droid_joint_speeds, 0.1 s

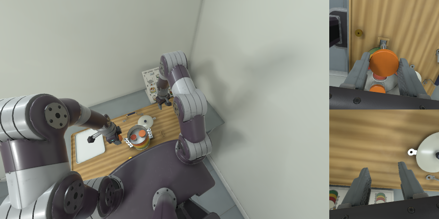R joints 8 38 24 95 0 23 -21, 447 -242 160, 0 0 -100, -23 97 0, 49. L joints -15 4 41 117 -4 18 -75, 318 123 226, 0 2 -100, 100 -6 0, 49. Torso joints 827. Base. Camera 4 -32 888, 47 -24 -85, -45 -89 0

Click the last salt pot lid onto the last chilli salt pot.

[0.00, 0.00, 0.00, 0.00, 0.00, 0.00, 0.00, 0.48, -0.71, 0.25, -0.05, -0.30, 0.01, 0.11, 0.70, 0.58, 0.000, 0.000, 0.000, 0.00]
